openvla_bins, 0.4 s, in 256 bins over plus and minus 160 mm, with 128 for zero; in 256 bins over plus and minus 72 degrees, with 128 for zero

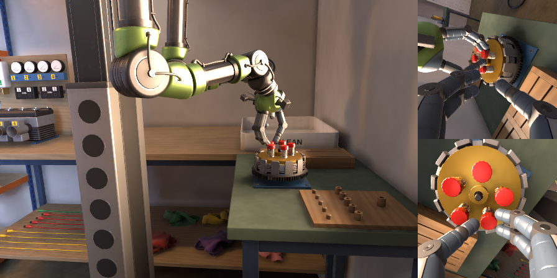R 189 2 928, 3 98 20, -89 12 -44, 20, tips 0 -19 145, 12 18 147, -12 18 146. L 200 -67 1039, 0 65 -76, -12 76 64, 20, tips 0 19 146, 12 -18 146, -12 -18 147. Base. Camera 1167, -3 -98 -20

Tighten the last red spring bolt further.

128 128 128 128 128 128 22 128 132 128 128 124 128 128 125 128 128 128 128 128 128 128 41 128 128 128 128 128 128 128 128 128 128 128 128
